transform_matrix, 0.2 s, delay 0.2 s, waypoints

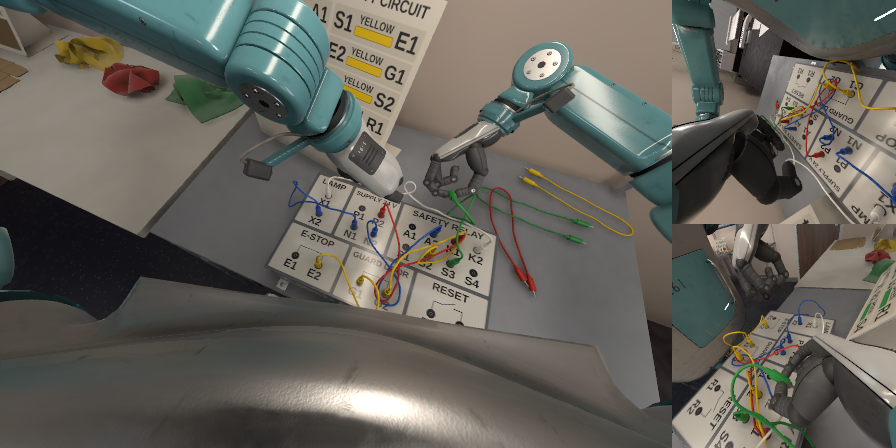R 384 -173 991, -73 -13 -67, 9 95 -29, 1, tips 18 35 106, 19 57 108, 6 44 63. L 355 -12 1047, 46 -2 -89, 35 92 16, 11, tips 18 -28 106, 18 -66 107, 7 -43 74. Base. Camera 126 8 1352, 44 6 -90, 14 -99 0
right matrix: -0.679 0.089 -0.729 0.384 0.269 0.954 -0.134 -0.173 0.683 -0.288 -0.671 0.991; gripper: 0.001; thumb: 0.018 0.035 0.106; index: 0.019 0.057 0.108; middle: 0.006 0.044 0.063
left matrix: -0.818 0.350 0.457 0.355 0.385 0.923 -0.017 -0.012 -0.428 0.163 -0.889 1.047; gripper: 0.011; thumb: 0.018 -0.028 0.106; index: 0.018 -0.066 0.107; middle: 0.007 -0.043 0.074
base: 0.000 0.000 0.000

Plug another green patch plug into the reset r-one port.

right matrix: -0.524 0.009 -0.852 0.323 0.313 0.932 -0.182 -0.166 0.792 -0.362 -0.492 0.998; gripper: 0.000; thumb: 0.018 0.041 0.103; index: 0.020 0.052 0.104; middle: 0.006 0.045 0.063
left matrix: -0.620 0.579 0.529 0.327 0.577 0.794 -0.193 -0.088 -0.532 0.185 -0.826 1.051
